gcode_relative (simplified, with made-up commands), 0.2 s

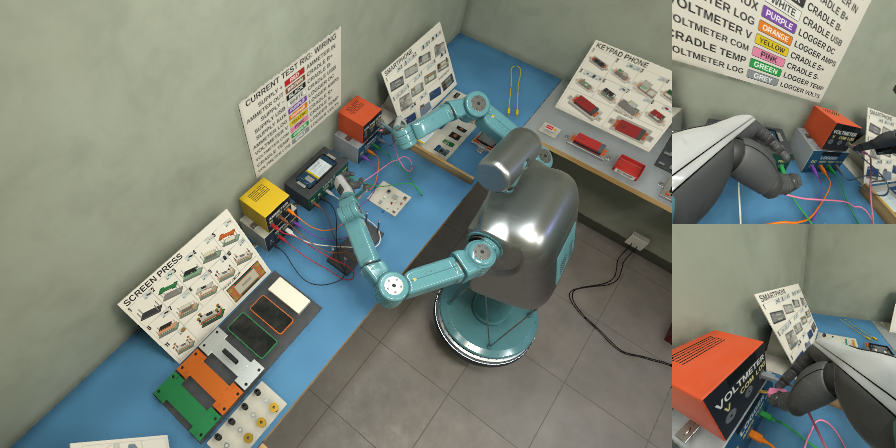R 679 -79 170, 64 -2 -77, -4 -100 0, 0, tips 14 36 125, 16 56 126, 7 45 62. L 647 169 166, -4 -88 -47, -100 5 -1, 11, tips 15 -28 125, 15 -66 125, 6 -43 74. Base. Camera 122 1046 1474, 31 -44 -85, -82 -57 -1

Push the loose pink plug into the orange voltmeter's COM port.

T1 G91 G1 X1.3 Y0.2 Z-10.4 A0.0 B-0.1 C-1.7 S0.0
T2 G91 G1 X0.0 Y0.0 Z0.0 A0.0 B0.0 C0.0 S11.2
